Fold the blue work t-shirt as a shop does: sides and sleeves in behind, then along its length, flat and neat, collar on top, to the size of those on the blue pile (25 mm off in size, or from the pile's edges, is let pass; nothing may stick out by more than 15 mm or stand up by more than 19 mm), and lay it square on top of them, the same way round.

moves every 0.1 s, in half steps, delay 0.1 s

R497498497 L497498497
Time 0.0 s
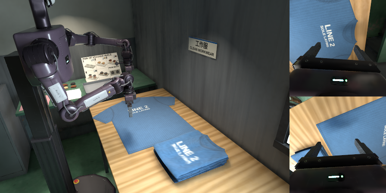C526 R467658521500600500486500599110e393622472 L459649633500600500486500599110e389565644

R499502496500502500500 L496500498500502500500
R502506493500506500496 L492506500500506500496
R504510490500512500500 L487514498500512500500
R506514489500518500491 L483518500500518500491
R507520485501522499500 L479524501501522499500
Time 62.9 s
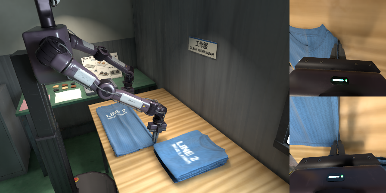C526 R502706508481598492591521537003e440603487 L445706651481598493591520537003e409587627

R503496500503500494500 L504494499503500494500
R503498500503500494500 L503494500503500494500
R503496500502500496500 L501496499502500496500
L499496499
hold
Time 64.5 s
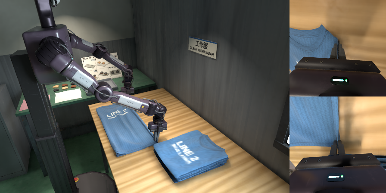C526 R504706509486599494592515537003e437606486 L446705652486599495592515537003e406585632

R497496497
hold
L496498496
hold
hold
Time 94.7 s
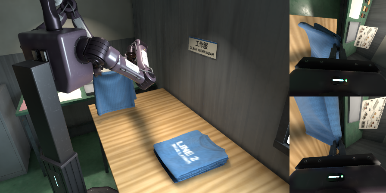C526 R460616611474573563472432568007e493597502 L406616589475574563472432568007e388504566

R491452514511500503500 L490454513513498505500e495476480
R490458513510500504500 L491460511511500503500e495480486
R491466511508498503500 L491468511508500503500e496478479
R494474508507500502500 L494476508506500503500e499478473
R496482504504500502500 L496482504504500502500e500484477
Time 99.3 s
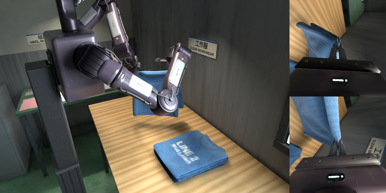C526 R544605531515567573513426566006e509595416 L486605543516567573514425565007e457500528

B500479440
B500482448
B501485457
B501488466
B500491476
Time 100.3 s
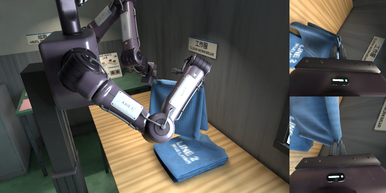C526 R561605486533567567529426560006e502595386 L508605511533567567529426560007e475500507

hold
hold
hold
hold
hold
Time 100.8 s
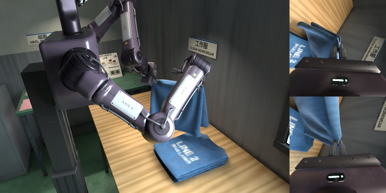C526 R561605486533567567529426560006e502595386 L508605511532567567529425560007e475500506

hold
hold
hold
hold
hold
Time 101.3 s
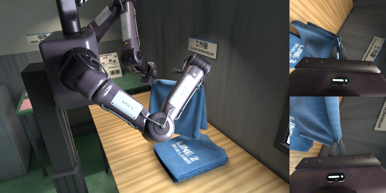C526 R561605486532567567529426560006e502595386 L508605511532567567529425560007e475500506

hold
hold
hold
hold
hold
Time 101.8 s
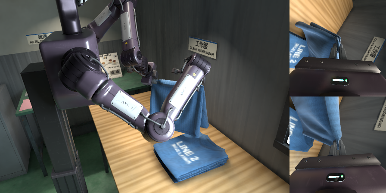C526 R561605486532567567529426560006e502595386 L508605511532567567529425560007e475500506

hold
hold
hold
hold
hold
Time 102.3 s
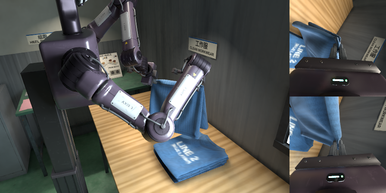C526 R561605486532567567529426560006e502595386 L508605511532567567529425560007e475500506

hold
hold
hold
R499498499500502500500 L501498501500502500500e497498494
R502498496 L507498502500504500500e493492490
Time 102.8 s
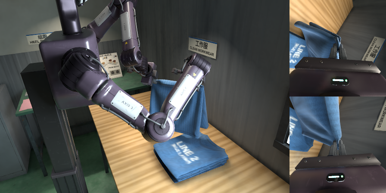C526 R561605486533567567529426560006e502595386 L508605511533567567529426560007e475500506

R506498492501504501500 L511498500500506500500e492492489
R509498489501508501500 L514498500500506500500e492492489
R510498487500508500500 L518498502501508501500
R513498488500508500500 L521496502500510500500
R517498486500510500500 L525498503500510500500
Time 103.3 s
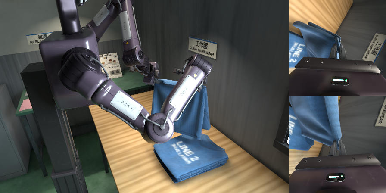C526 R564605483536567565532426558006e502595384 L513605511536567565533425558007e473498504

R519498485501512499500 L531498504500512500500
R522498482501514499500 L535498502500514500500
R522498479500514500500 L537498504501514499500
R523496481500514500500 L538498502501514499500
R524496482501514499500 L540496504501514499500e508508517
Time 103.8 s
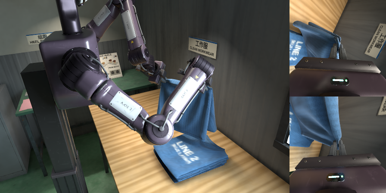C526 R570605478543566561539425554006e501595383 L523605512544566561539425554007e473498506

R524496482501514499500 L541496505500514500500e507508519
R523498484500514500500 L541500505500514500500e505508514
R524498485500516500500 L541498505500514497500e509512521
R524498485501514499500 L542498504501514499500e512514524
R523496486501514499500 L542496504501514499500e514516529
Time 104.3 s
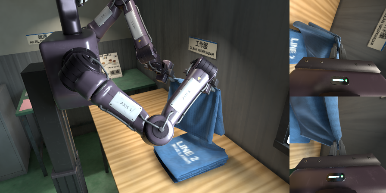C526 R578604473552566555545425548006e501594382 L536604513552566555545424548007e475500511

R523498486501514499500e500504511 L541498505501514499500e513520537
R523496489500512497500e498508518 L541498505500514500500e513524540
R524498491500512500500e500508520 L542498507500512500500e515526541
R524496491501514499500e501504518 L542496507500512497500e513528540
R524498491501514499500e500504514 L542498507500514497500e512530538
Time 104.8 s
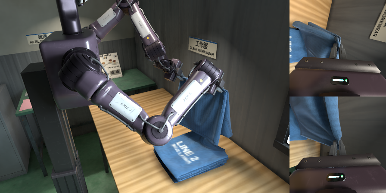C526 R586604469558565549550424541006e501596385 L549604514558565549550424542007e478506522

R521496491501512499500e501504516 L542498507501514499500e511530537
R521498491501512499500e501504518 L544498505501512499500e509532536
R526500492500514497500e500506520 L547498505500514497500e509534536
R527498494500514497500e500506523 L548500507501514499500e508534534
R527500494501514499500 L549502508501514499500e508536531
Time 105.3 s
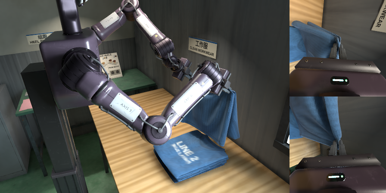C526 R594605466565564541553423535006e500598389 L562604515565564541554423535007e480514532

R526502495501514499500 L551502510500514497500e508538528
R527502494501514499500 L551502507502514496500e506536527
R526502495503514497500 L548504507503514497500e508538523
R526504495502512496500 L545504507500512497500e505536520
R526506498500510497500 L542506507500510497500e507538513
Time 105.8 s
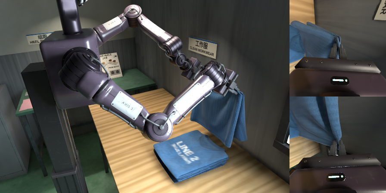C526 R602606465571562534556422527006e502596390 L577606517570562534556422527007e482523539

R524506502501508499500 L538506508501508499500e510534504
R521506505501506499500 L532508508501506499500e510532502
R520510506 L524512508e508534503
R515516507 L518516507500502500500
R513522507 L514522506
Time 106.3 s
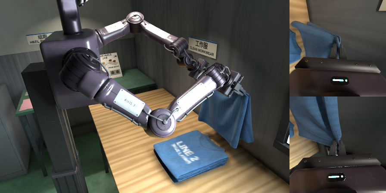C526 R610609466573562530557421524006e504594392 L587609520573562530557421524007e484531541

R511526506 L510528504
R510530504 L507530504
R506530503 L507528504
R503526503 L506526503
R503522500 L503522503
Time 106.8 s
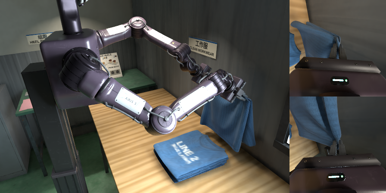C526 R613618468573561530557421524006e504594394 L591618521572562530557422524007e486537539

R501516501 L501516501e501528499
R499512501 L499512501e500528503
L497506503
hold
hold
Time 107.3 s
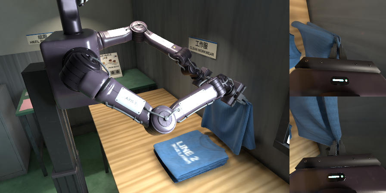C526 R614622468573561530557421524006e504594395 L592622522573562530557421524007e486541539

hold
hold
R497498500
L496498498
hold
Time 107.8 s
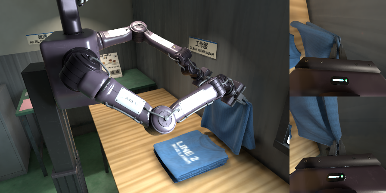C526 R614622468573561530557421524006e504594395 L592622522573562530557421524007e486541539

hold
hold
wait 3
R494500497 L492498500
R489502494501500501500 L487502498
R485504493 L485504495
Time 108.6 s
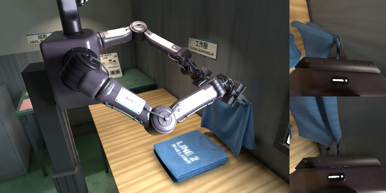C526 R614622468573561530557421524006e504594395 L592622521573562530557421524007e486541540

R482506493 L482506493
R478508491 L480508491501500499500
R476510490 L476508490
R473510490 L472510488
R469510485 L469512488
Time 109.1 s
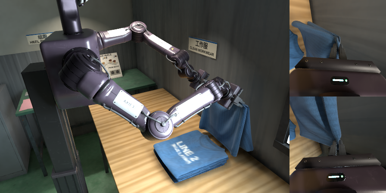C526 R609625465573562530557421523006e500598390 L587624519573561530557421523007e485542541

R465510484e489508477 L466512488
R462510486 L462512486
R459510486 L459510484
R459510484 L458510482e499500499
R458510482 L458510485
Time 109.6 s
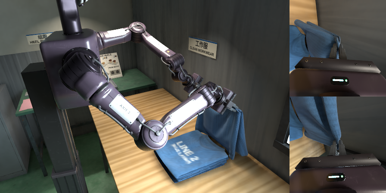C526 R599628461573562530557421523006e494602381 L577628515573561530557421523007e484542543

R458510482 L458510485
R459510484 L458512485
R461512485 L461512485
R461514485e484502474 L461514485
R461516485 L461516485
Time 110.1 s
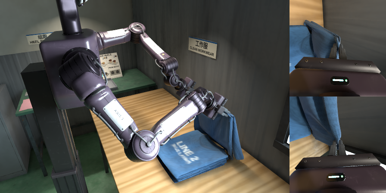C526 R588632457573562530557421523006e487605373 L566632511573561530557421523007e484544545

R461518485501500499500 L461516485500500497500
R462518486 L462518484e503512492
R462520486500500497500 L461520485503500497500
R464522485502500496500 L462520486
R464522485502502496500 L465522486502500496500
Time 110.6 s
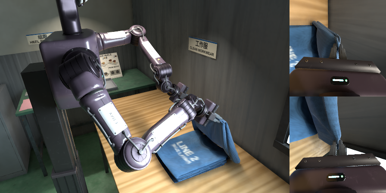C526 R578637453574560531556420523006e480605364 L556637506574560531555420523007e484549544

R463520488 L465522486
R465522486500500497500e486492477 L463524488
R465524486503500497500 L463524488501500499500
R466524488 L465524486
R466524488 L466524485501502499500
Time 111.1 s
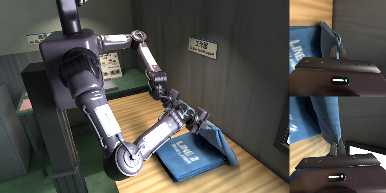C526 R569644449575558531554419522006e474603358 L547644503575558531553418522007e485557543

R466524488 L465524486e502520484
R466526488500500497500 L466526488501500499500
R466528488 L468526489
R466528488 L466528488
R468528489 L466528488
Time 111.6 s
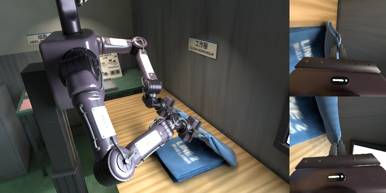C526 R560652445576557531553418522006e469603353 L539652499576557531553418522007e484565540

R468528489e490498493 L468530489
R469528488e493498493 L468530489
R469530488e489502497 L469530488500500497500
R471532489501500499500e487504498 L471530489
R471530489 L469530488
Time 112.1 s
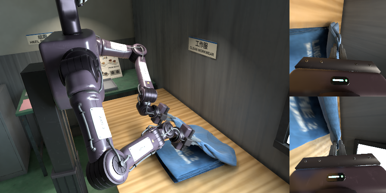C526 R552660442576557532553418522006e465602351 L530661496577556531552417522007e483574537

R469530491 L469530488
R472530491500502497500 L472530491501500499500
R472532491502502496500 L472532491503500497500
R472532491502500496500 L472532491502502496500
R473532492502500496500 L473532492503502494500
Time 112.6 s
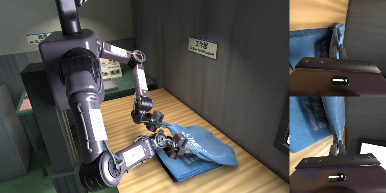C526 R545670439577555532551416521006e461604351 L523670493577555532551416521007e481582533

R475532491503500494500 L475532491503500494500
R475534491503500494500 L473532490502500496500
R475532491502500496500 L475532491502500496500
R473532492e494508508 L473532492502500496500
R473530492501502499500e494506508 L473532492
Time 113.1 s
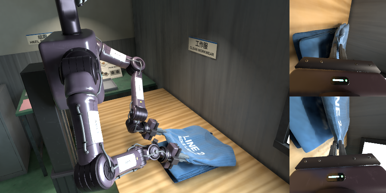C526 R538679436579551533547414520006e457606353 L517680490580550533547414519007e479590526

R476528492 L476528492
R476526492 L478524491
R479522492 L478522494
R480518494 L480520494
R485516495 L485516495
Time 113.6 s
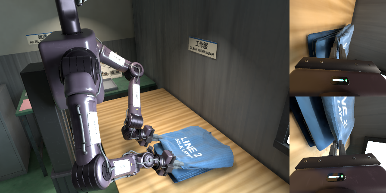C526 R533687434580550533547414519006e454608354 L511687488580550533546413519007e477594521

R486512497 L486512497
R487510498 L487510498
R490506498 L490508498
R494502500
hold
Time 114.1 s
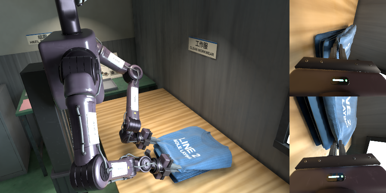C526 R530690433580551533547414519006e453609355 L508690487580550533546413519007e476596519

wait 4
L497500503
hold
hold
hold
L497498500500500500519
hold
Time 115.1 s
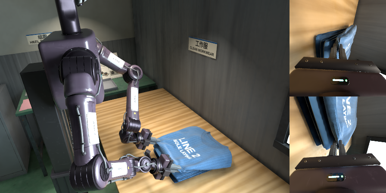C526 R530690433580551533547414519006e453609355 L508691487580550533546413519007e476596519

hold
hold
hold
hold
hold
L493498498
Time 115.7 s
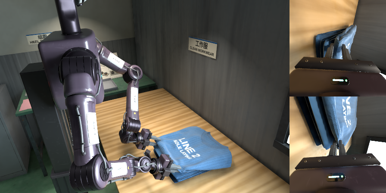C526 R530690433580551533547414519006e453609355 L508690487580550533546413519026e476596519

L489494494
L485492493500500500505
L482490493501500499504
L478488494
L476486495500500500506
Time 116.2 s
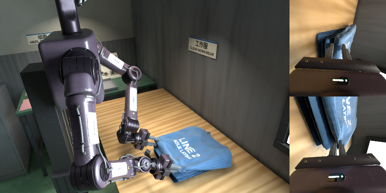C526 R530690433580550533547414519006e453609355 L504689484580550533546413519031e473598521

L476482495
L475482497497500503505
L475484499494500511500
L473484504493500518504
L473484506491500522500
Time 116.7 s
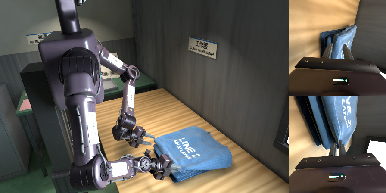C526 R530690433580550533547414519006e453609355 L498684484576558531553418522039e471598529

L474482511491500525504e489492546
L476482515491500525500
L480482517490502524500
L485482517492504524500
L490482515497508523503
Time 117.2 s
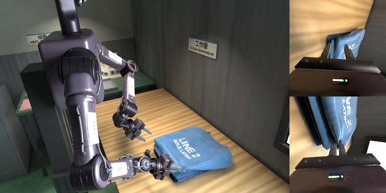C526 R530690433580550533547414519006e453609355 L492679487560577524572436527043e469593542

L491484517498512521500
L491484520500514523500
L491484522501516524500
L491484522498516524500
L492486524498514524500
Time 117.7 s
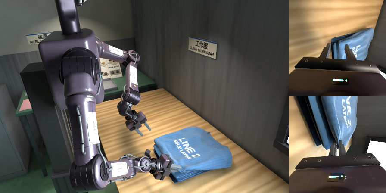C526 R530690433580550533547414519006e453609355 L490675493544588516587454517046e473579550

L492486524500514523503e502450528
L492486524500514520500e498454527
L494486522498512518504
L494490520500510517500
L495492515500508511500
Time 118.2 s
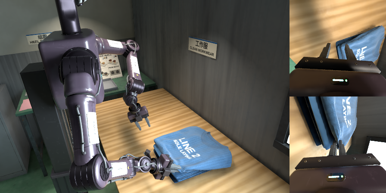C526 R530690433580551533547414519006e453609355 L489672499528595511596471506050e472568558

L497494511500506508500
L497496508500504506500
hold
hold
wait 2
L499498501499502499500
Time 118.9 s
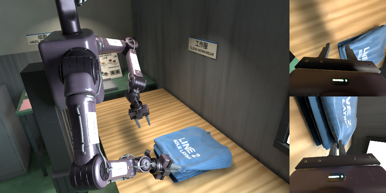C526 R530690433580551533547414519006e453609355 L489671501524597510597475503050e471566560

L500498503499506499500
L500500506496510498500
L500500508494514497500
L500498508493518496500
L500500508492520494500e458490537
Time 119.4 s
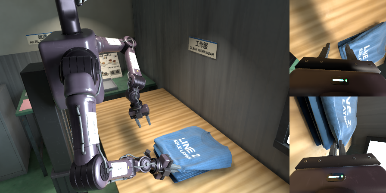C526 R530690433580551533547414519006e453609355 L489671502527596504596474495050e465563565

L503500511490524496500e444496543
L503500511490526496500e437500544
R497498500 L504500510489526494500e437500538
L503500509489528494500e437502533
L503500509490528493500e441504526
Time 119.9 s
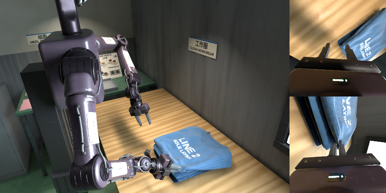C526 R530690433580551533547414519006e453609355 L490671505530595491592469477050e452563574

L504500507489528491500e447504520
L504502507487528493500e453506515
L504502507489526494500
L504502507490526493500
L504502504490528493500
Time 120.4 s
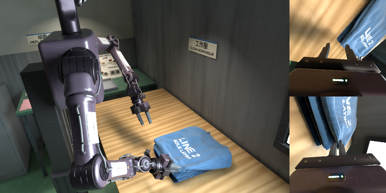C526 R530690433580551533547414519006e453609355 L492672507531591471580459456050e438563580

L504502502489528494500
L504502502490526496500
L503504500490526496500
L504504499489526494500
L504502499489526491500
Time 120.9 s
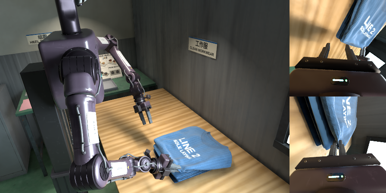C526 R530690433580551533547414519006e453609355 L494673508526585455564450442050e437563580

L504502499489524491500
L507504496483514488500
L510504493476506484500
L510504496476504481500
L510504496476504481500
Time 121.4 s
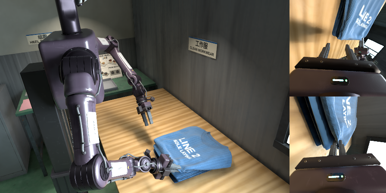C526 R530690433580551533547414519006e453609355 L496674507527573437548433443050e436566580

L511506495476504481500
L511510495476504481500
L513512493476504481500
L513510493476504481500
L510512493476504481500
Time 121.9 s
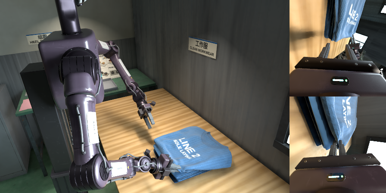C526 R530690433580551533547414519006e453609355 L500677506535551422532415459050e438576576

L510514493476504481500
L511514492478504483500
L511514492478504483500
L510514493478504483500
L510512493481502485500
